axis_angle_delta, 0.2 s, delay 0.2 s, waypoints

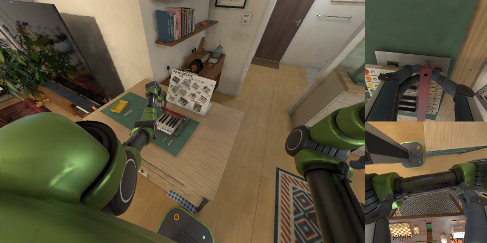R 270 -206 1447, 0 0 -100, 100 0 0, 126, tips 0 -75 146, 12 74 147, -12 74 147. L 684 562 977, -5 -6 -100, 100 1 -6, 16, tips 0 16 144, 12 -16 146, -12 -16 147. Base. Head 30 48. Camera 104 41 1663, 58 33 -75, 50 -87 0

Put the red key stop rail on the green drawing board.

right position: 0.0 0.1 0.0; rotation: 0.75 -0.66 0.01 0.1
left position: -2.3 0.9 0.5; rotation: 0.98 -0.03 -0.22 0.1; gripper: 0.1; thumb: 0.0 -2.3 -1.2; index: 0.0 2.0 -0.8; middle: 0.0 2.1 -0.9
base: 0.0 0.0 0.0
